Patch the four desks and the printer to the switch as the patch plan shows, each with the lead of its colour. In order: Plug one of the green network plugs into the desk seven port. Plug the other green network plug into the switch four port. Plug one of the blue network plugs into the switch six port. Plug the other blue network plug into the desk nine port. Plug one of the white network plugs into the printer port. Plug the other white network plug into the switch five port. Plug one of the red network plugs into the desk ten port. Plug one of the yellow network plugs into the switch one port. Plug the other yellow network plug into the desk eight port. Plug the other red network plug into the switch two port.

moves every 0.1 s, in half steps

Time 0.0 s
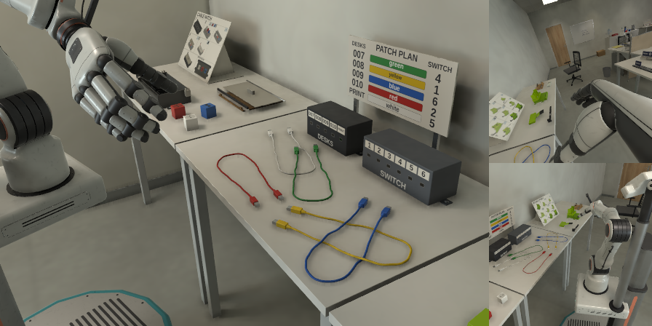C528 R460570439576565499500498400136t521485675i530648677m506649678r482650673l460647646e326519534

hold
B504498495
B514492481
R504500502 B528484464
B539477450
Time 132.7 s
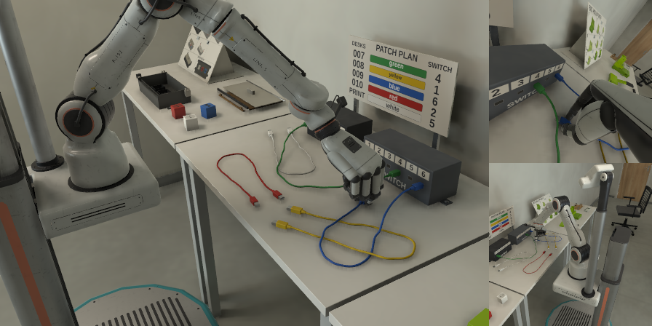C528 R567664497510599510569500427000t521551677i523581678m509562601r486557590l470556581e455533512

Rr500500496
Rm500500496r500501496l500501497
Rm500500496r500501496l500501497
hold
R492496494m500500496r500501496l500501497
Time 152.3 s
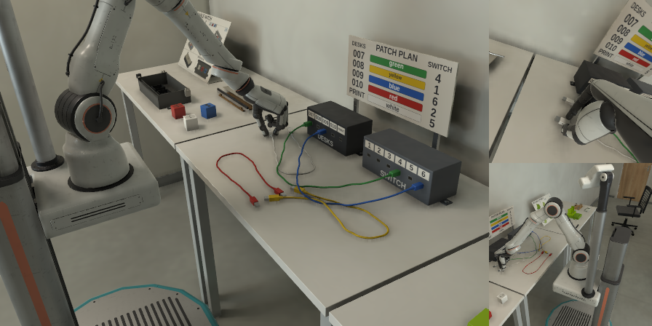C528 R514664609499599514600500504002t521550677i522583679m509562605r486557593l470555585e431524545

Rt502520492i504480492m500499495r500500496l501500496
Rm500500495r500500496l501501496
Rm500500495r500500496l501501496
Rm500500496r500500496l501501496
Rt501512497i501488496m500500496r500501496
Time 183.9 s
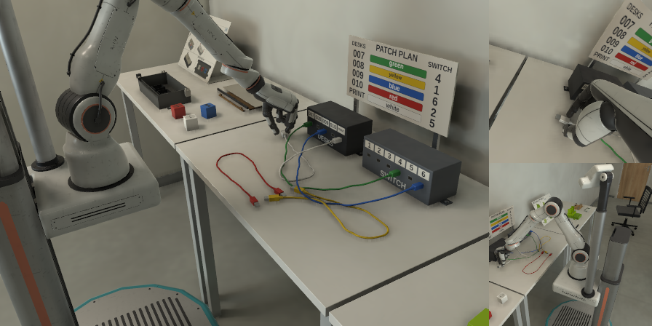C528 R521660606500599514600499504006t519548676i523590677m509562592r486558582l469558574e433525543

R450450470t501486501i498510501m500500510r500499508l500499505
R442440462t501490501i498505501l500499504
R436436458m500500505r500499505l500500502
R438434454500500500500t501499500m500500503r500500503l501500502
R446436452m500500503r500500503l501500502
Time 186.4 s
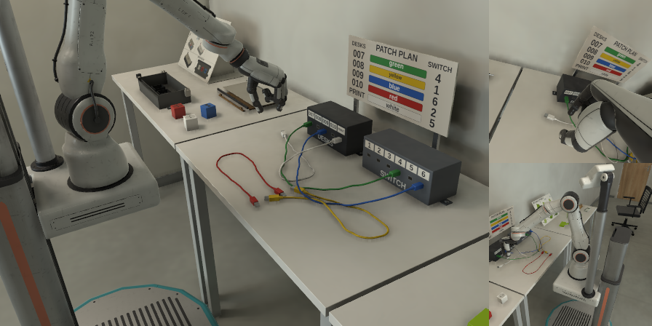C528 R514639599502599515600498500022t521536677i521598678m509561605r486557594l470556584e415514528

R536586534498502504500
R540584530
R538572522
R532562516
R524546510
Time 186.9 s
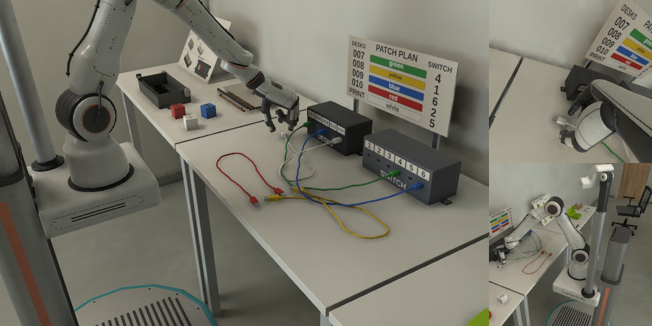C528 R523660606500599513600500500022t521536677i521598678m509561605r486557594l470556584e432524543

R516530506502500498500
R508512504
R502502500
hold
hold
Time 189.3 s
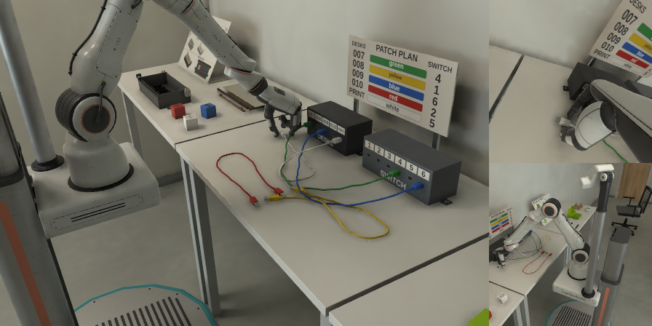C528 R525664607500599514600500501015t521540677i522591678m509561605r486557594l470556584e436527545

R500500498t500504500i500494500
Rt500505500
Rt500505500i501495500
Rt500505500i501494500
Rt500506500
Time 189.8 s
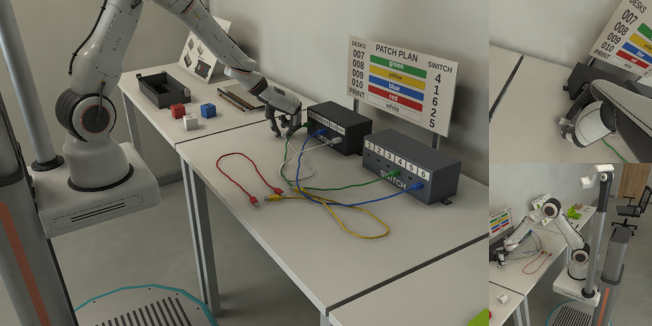C528 R525664607500599514600500501006t522546677i523583678m509561605r486557594l470556584e436527545

Rt499506500i500495500
Rt500503500i500499500
Rt500508497i501492497m500500499r500501498
Rt501516494i503484494m500500496r500500496l500500497
Rt502522492i504478492m500499495r500500496l501501496
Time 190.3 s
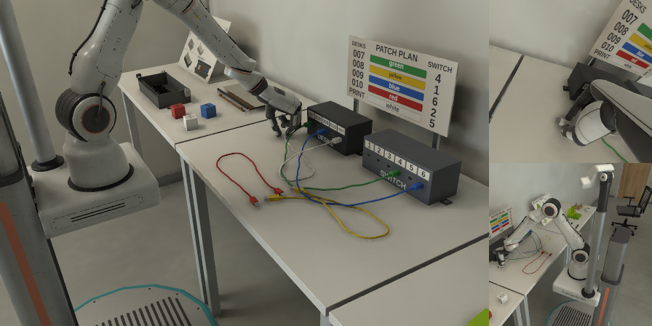C528 R525664607500599514600500501001t522548677i523580678m509562604r486557593l470556583e436527545

Ri504480492m500500495r500500496
R500498498500500500500m500500495r500500496l501501496
Rm500500495r500501496
Rt501519494i502482493m500500496r500501496l500501497
Rt501512497i501488496m500500496r500501496l500501497
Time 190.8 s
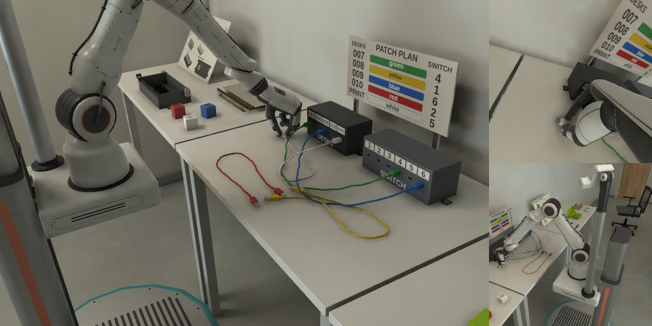C528 R525664607500599514600500501000t522549676i524579678m509561596r486557586l470557577e436527545

Rt500509497i500491497m500500496r500501496l500501497
R494492494m500500496r500501496l500501497
R484476486m500501496r500501497l500501497
R474456476i501491497r500501497
R464440464t501511497i501490497m500502498r499502498
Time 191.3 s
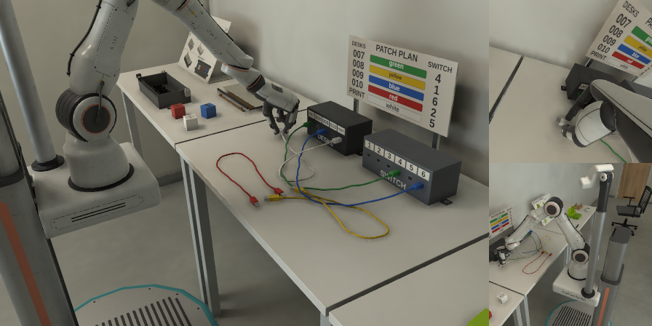C528 R522659604500599514600500501002t521548676i523580678m509563590r486559581l469559573e432524542

R462434448500504500500t502513497i502488496
R470434430500512500500t502515496i503486495m500501499r499502499
R480438416500518500500t502517495i503484494
R490444408500522502500t502519494i503481493
R498452404500526502500t502521493i503480492
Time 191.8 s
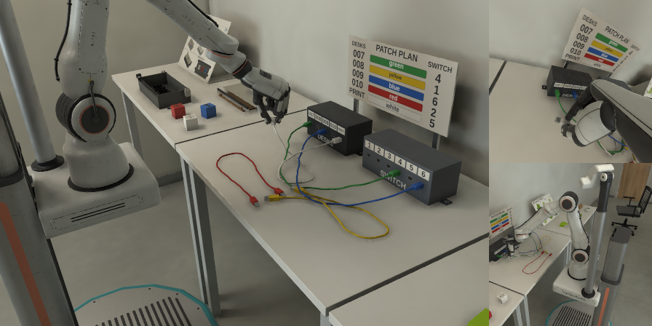C528 R516642586503599515599498489002t522549676i523579678m509564589r485561579l469559572e416514527

R508458402498528502500
R516464400498530500500
R522470398498532500500
R526476396498534502500
R532482398496534502500
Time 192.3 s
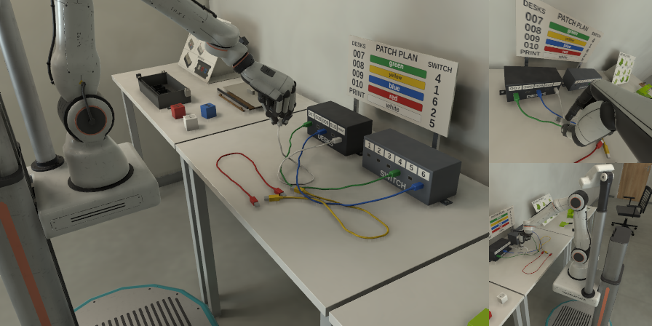C528 R520633559507599514592499462001t522549676i524579678m509564589r485561579l469559572e408512518

R538486400496534500500
R542490400496536500500
R546492402496536500500
R550498404496534500500
R554502406498534500500
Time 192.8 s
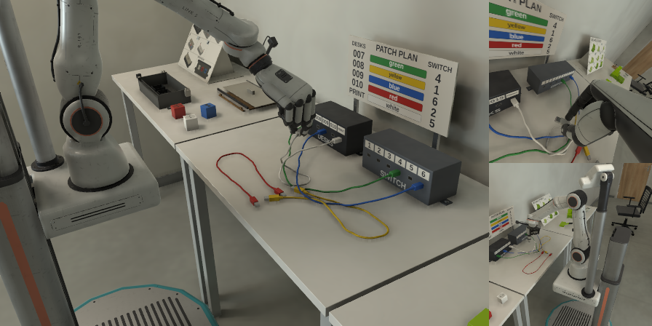C528 R532631533510599511576499435001t522549676i524579678m509564589r485561579l469559572e413512517

R558506408498534500500
R562508412496534500500
R566512416496532498500
R570518422496532498500
R574524426498532498500
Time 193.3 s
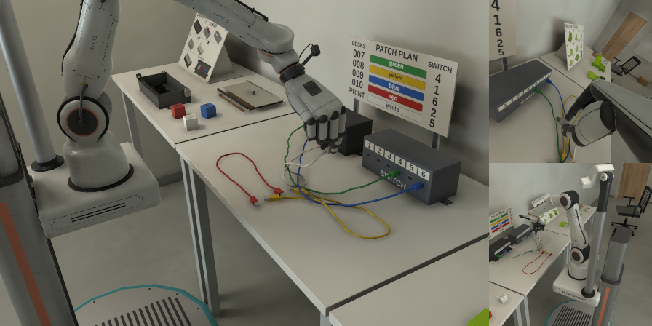C528 R549634510512599507553500415001t522549676i524579678m509564589r485561579l469559572e431518518

R580528436498530496500
R584532444498528496500
R586538454496526496500
R588544466498522496500
R588548482498516496500
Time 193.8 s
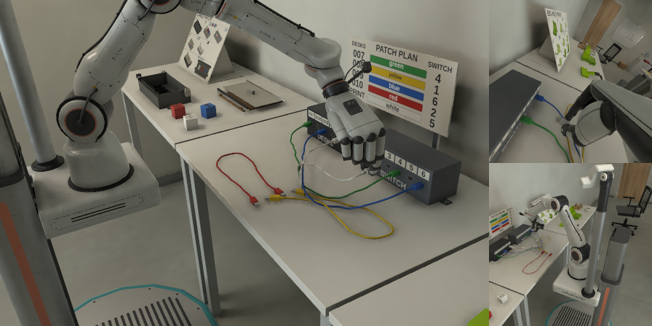C528 R571643497514599504531499405001t522549676i524579678m509564589r485561579l469559572e455533517

R580546498498510498500
R564540510
R548530514
R528520512
R512508506
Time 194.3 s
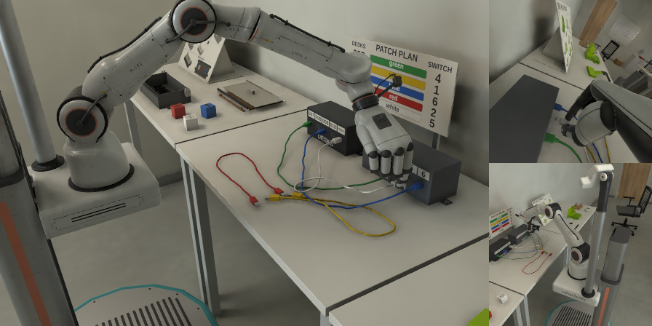C528 R587653498514599502527498404001t522549676i524579678m509564589r485561579l469559572e469549519

hold
Rt502515496i502485495
R498498500500500498500t502509498i501491497m500500499r500501499l500500499
hold
hold
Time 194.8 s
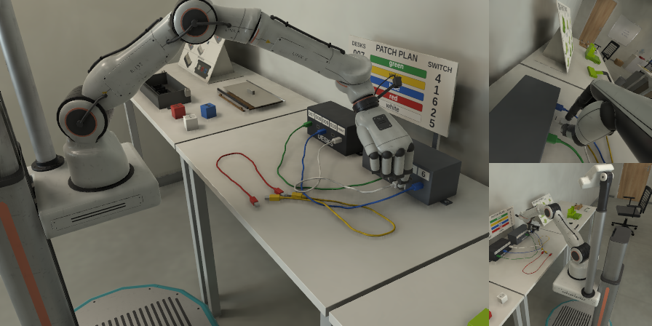C528 R587654498515599502527498404002t523549677i523580678m509564589r486561579l468559572e469549519

Rt500509497l501500500
hold
hold
hold
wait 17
Rt499509498m500500501
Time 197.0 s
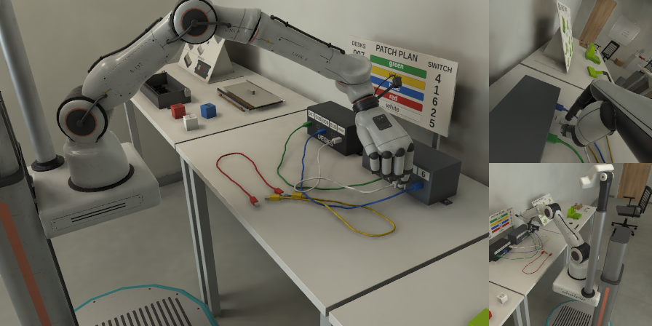C528 R587654498515599502527498404002t523548676i523580678m509564588r486561579l469559572e469549519

hold
hold
hold
hold
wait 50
R500498502500498500500
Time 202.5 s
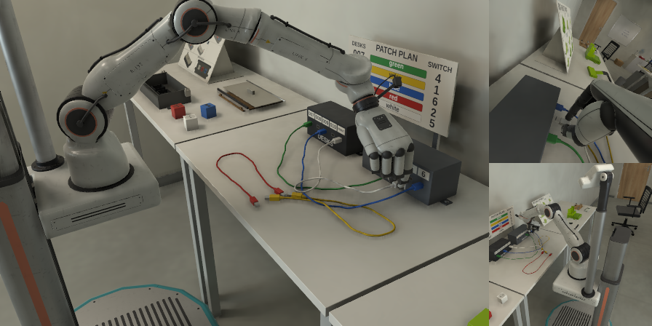C528 R588654498515599502527498404003t522548677i523580678m509564589r486561579l469559572e469549519

R502496506500494500500
R506496506498490498500
R506496506498490498500
R506496506
R506496504
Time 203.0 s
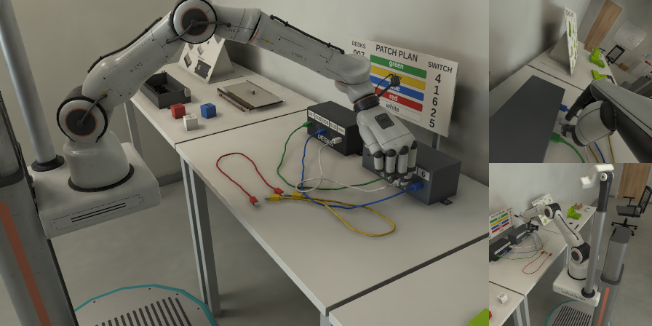C528 R590653500516599502533497406003t522548677i523580678m509564589r486561579l469559572e469549519

R504498504
R504498504
R504496504
R506498502
R506498502
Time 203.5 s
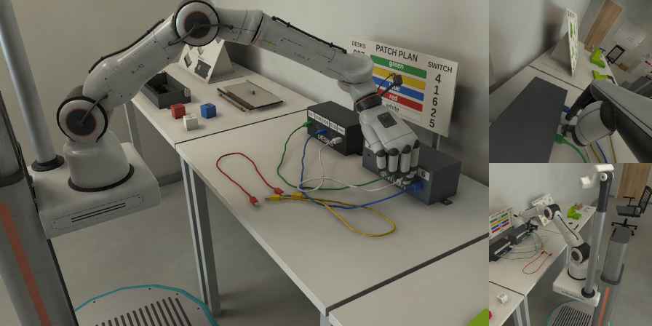C528 R591653500515599502533497406002t522548677i523580678m509564589r486561579l469559572e470550520

R506498504
Rt501511497i502489496
R498498500t502513496i502486495
Rt503516495i503484494
Ri502484494
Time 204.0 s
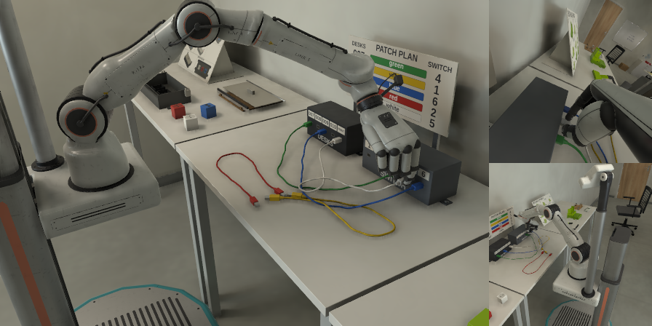C528 R592653501515599502533497406002t521549676i524580678m509564589r486561579l469559572e471551520

hold
hold
hold
Rt503514496i503485495
Rt502509498i501490497m500500499
Ri502490497
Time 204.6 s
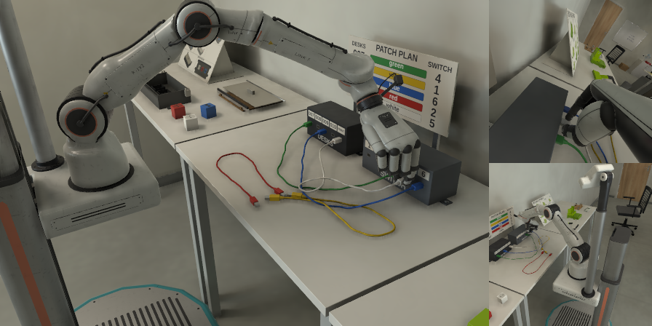C528 R592653501516599502533497406002t521549677i523580678m509564589r486561579l469559572e471551520

Rt503510497i502489496
Rt503509498i502490497
Rt503511497i501489496
R498498502500498500500t503513496i502487495
R500496504t503516495i502485494m500500501
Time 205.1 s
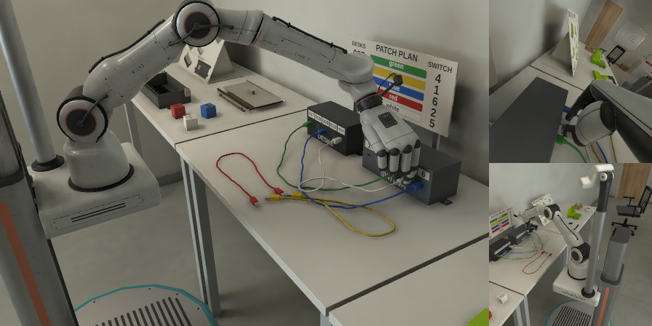C528 R592653501515599502534497406002t521548676i523579678m509564588r486561579l469559572e471551520

Rt503512497i502489496
R500500502t502511497
R500500502t503513497i502487496
R500496502t503515496i502485495
R500492502t504517495i503482494
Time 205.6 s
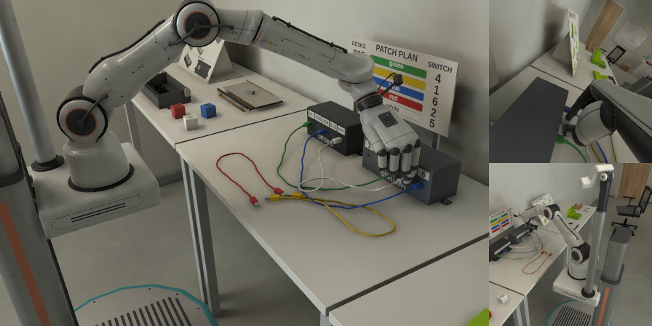C528 R592653501515599502534497406002t521549677i523580678m510564589r486561579l469559572e471551520

R500492500t504519494i504480492
Rt504520493i504479491
R500498502
Ri503480492
R502498504
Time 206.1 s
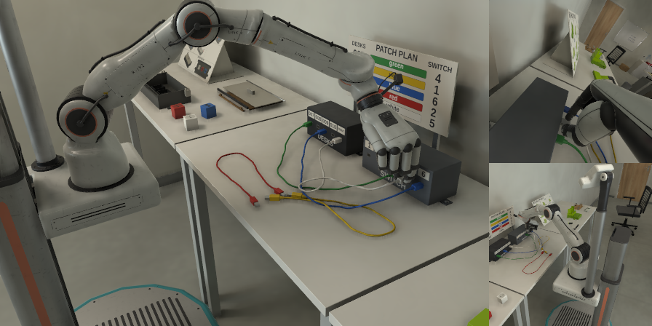C528 R592653501515599502534497406001t521549676i524579678m510564589r486561579l469559572e471551520

R504498502
hold
hold
hold
R498498502
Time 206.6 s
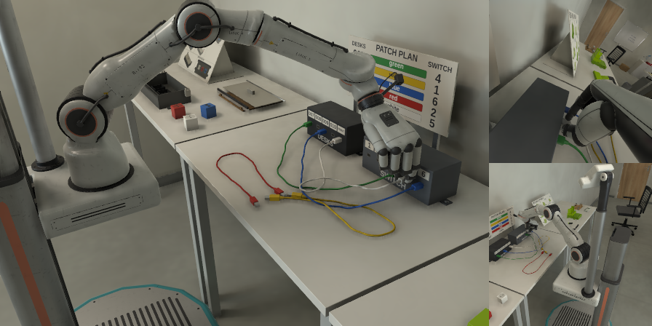C528 R592653501515599502534497406001t521549676i524579678m509564589r486561579l469559572e471551520

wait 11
Rt505520494
hold
hold
hold
Rt505527491i504474489l501500501
R500498502t505528490i504472488
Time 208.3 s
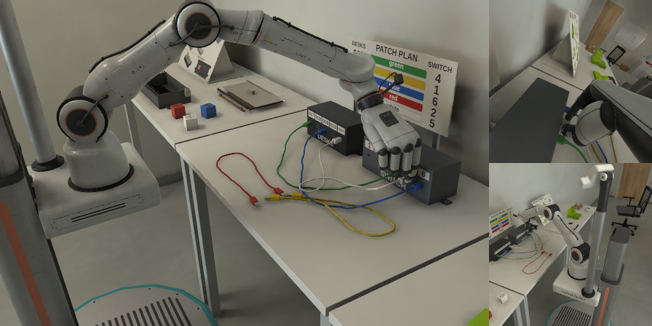C528 R592653501515599502534497406001t522549676i524579678m509564589r486561579l469559572e471551520

R502498504500506500500
R506498506500514500500i502470487
R510498512500516500500t505527490i499469486
R510498512500512500500
R508500512500510500500t510526490i502470486
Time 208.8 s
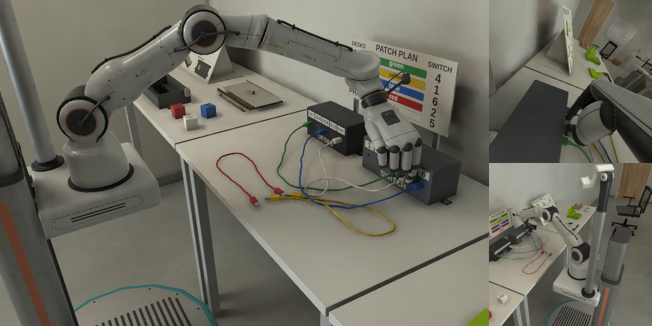C528 R593653502515599501524497403000t518551676i523580678m510564589r486561579l469559572e474556521

R510500510500510498500t512527490i505471487
R512500510
R512500510t507526490i500471487
R512500510
hold
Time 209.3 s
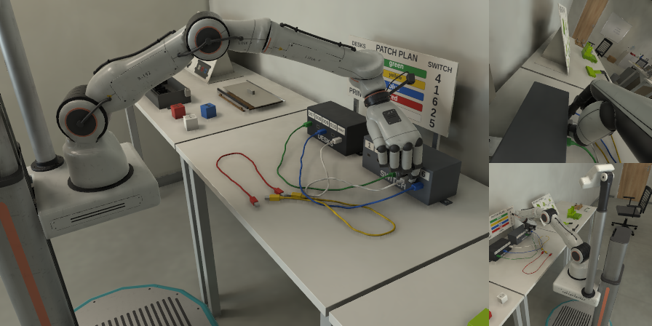C528 R595653502515599500519497402000t513554674i527580678m509564589r486561579l469559572e476560522

hold
hold
R506500510502502500500
R506500510502506500500
R506502510
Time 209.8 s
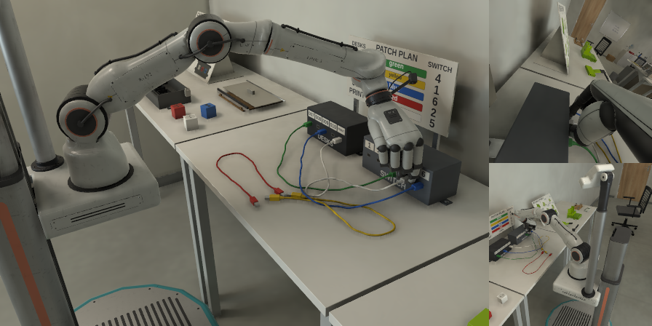C528 R595653502515599500516497401000t511554674i526580678m509564589r486561579l469559572e476562522

R508502510500502498500
hold
hold
hold
R504500506500492500500
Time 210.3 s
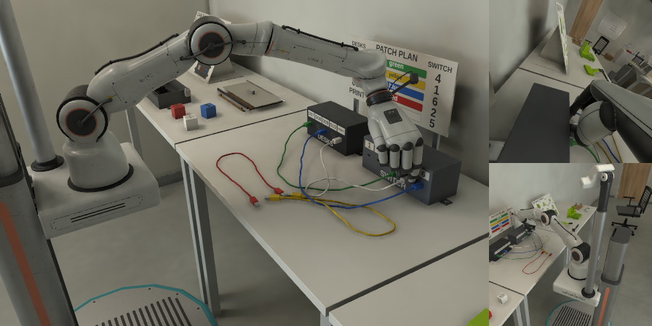C528 R595653502515599499515497401000t511555674i525580678m509564589r486561579l469559572e477563523

R502500502500486500500
R498498498502482500500
R496498498502484498500
R498498498500490498500
Rt510526491
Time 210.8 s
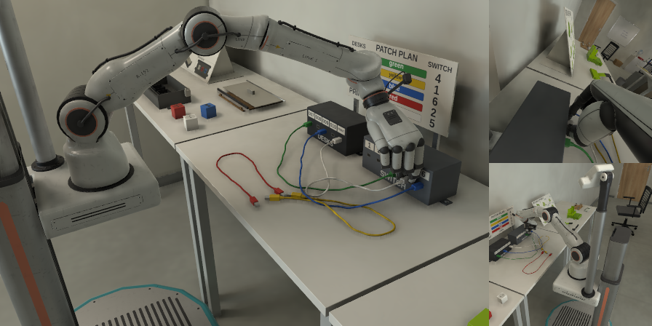C528 R595653502515599501526497404000t513553675i526580678m509564589r486561579l469559572e474557521

R500498502500498500500
hold
R498498500500500500500
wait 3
Rt508523492i502476490
Rt503510497i500490496
R498498498500498500500t500499500i499500500l500500501
Ri499501500l500500501
Rt500499500i500502500l501500500
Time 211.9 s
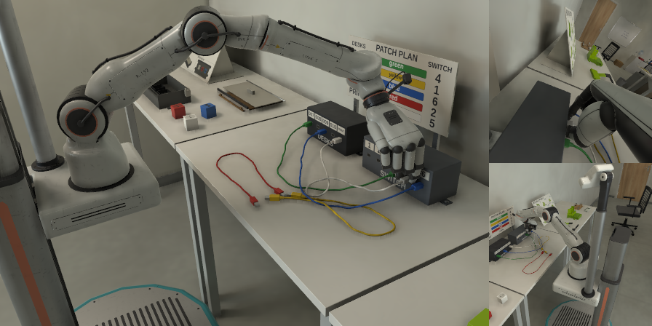C528 R595653502515599501527497404002t512550675i525581679m509564589r486561579l468559573e474556521

Rt501499500l501500500
Rt501496500i500505500m500500501r500500501
Rt505494501i498506500m500499507r500499502l500500504
Rt508494501i497505500m500497510r500497509l501497507
Rt507498501i497504500m499498511r500498505l502495506
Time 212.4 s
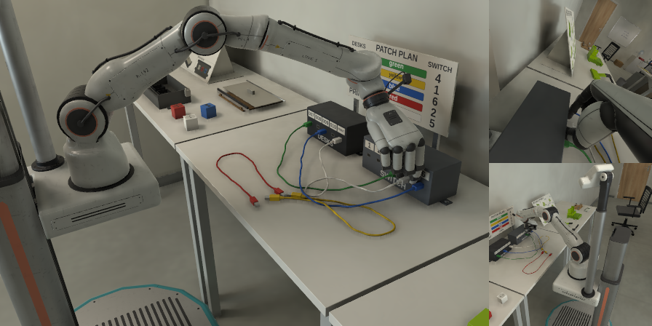C528 R595653502515599501527497404009t519543676i523586678m510562598r486559585l469557577e474556521

Rt504501500i498504500m499498506r500498509l501498506
Rt501502500i497504500m500500503r500499507l500501504
Rm500500503r500499507l500501504
R492500496502498498500i498504501r500500503
R486502494502494496500m500501503r500499501
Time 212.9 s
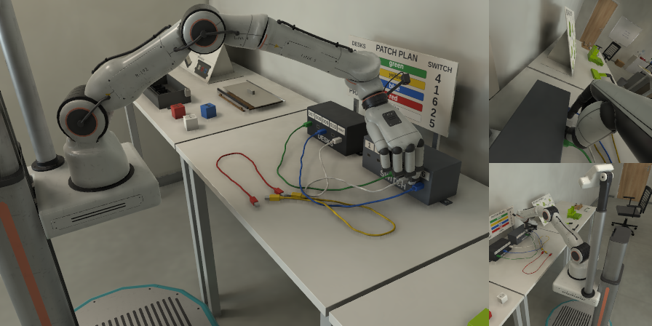C528 R594653501516599502528498404008t521545676i522587678m509561604r486558593l469556583e473555521

R482502492504492494500l501499501
R480504492504492494500
R480504490504492494500
R482504490504492494500t500499501
R482502492504492496500
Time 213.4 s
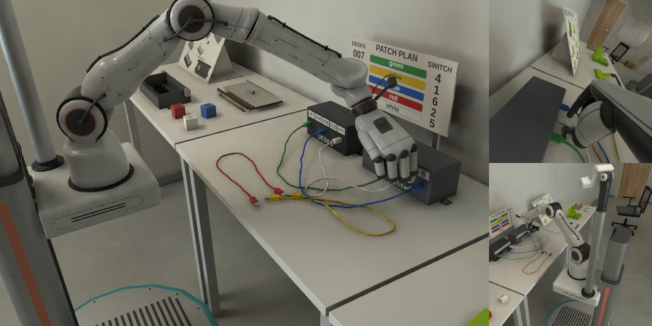C528 R590655499521598507536499407010t521545677i521590678m509562605r486557594l470555584e468547518

R482502494504490496500i500499500
R486500496504494496500i500498500
hold
hold
hold
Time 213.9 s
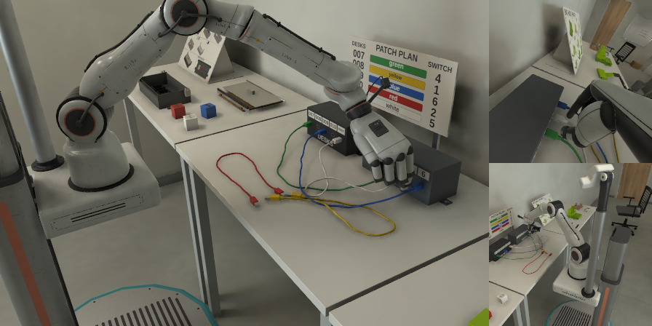C528 R588655499522597510539500408009t521545677i522588679m509562605r486557594l470555584e465543516

hold
hold
R498498502
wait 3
Rt501506500i501494500
Rt501507500
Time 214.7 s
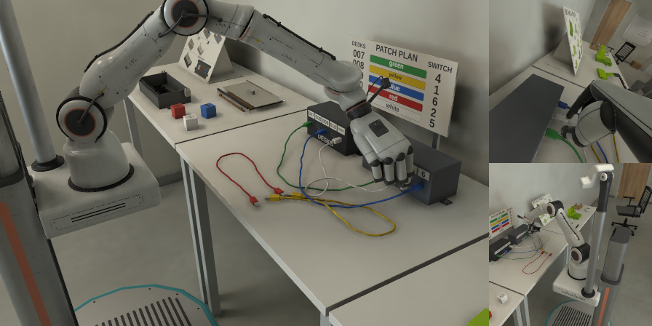C528 R588655499522597510539500408005t521547677i522585679m509562605r486557594l470555584e465543516

Ri501493500
Rt500506500i501493500
Rt500506500i501494500
Rt500506499i501493499
Rt500502499i500496499
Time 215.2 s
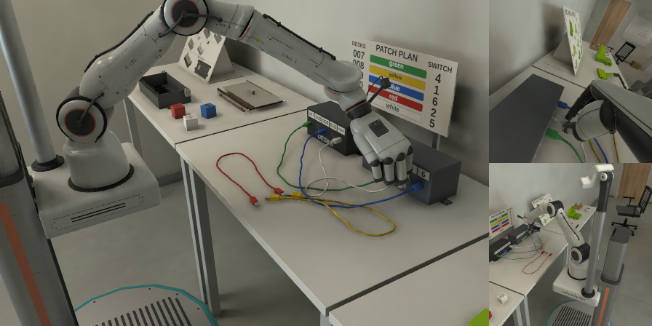C528 R588655499522597510539500408000t522554677i523579679m509562605r486557594l470555584e465543516

Rt500507497i501491497m500500498r500501499l500500499
Rt501511496i502488496m500499495r500500496l501500496
Rt501513496i502487496l501501496
R500498502m500500495r500500496l501501496
R504496504500502500500m500500495r500500496l501501496
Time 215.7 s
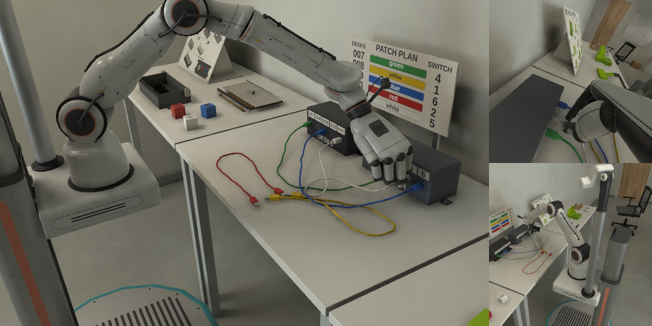C528 R588655499522597510539501408000t521554677i523577679m509562599r486557589l470556580e465544516

R506496508500506500500r500500496
R510496510500508500500m500500496r500501496l500501497
R512494512500506498500m500500496r500501496l500501497
R512494512500504498500
R514492512500504498500m500500496r499501496l500501497
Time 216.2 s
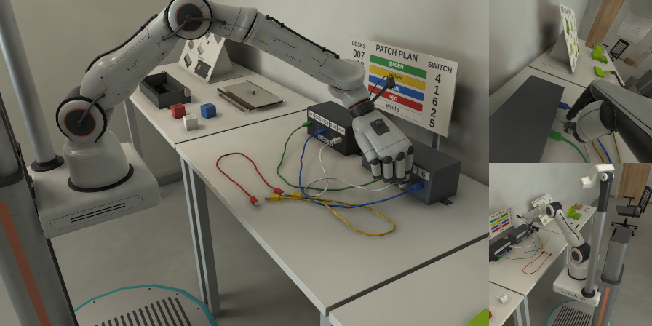C528 R589655500522597508532500405000t518556676i523578679m509562593r486558583l470558575e467546518

R514494512
R512494512m500501497r499502498l500501498
R510494510
Rm500502498r500502499l500501499
R510494510
Rr500502499
hold
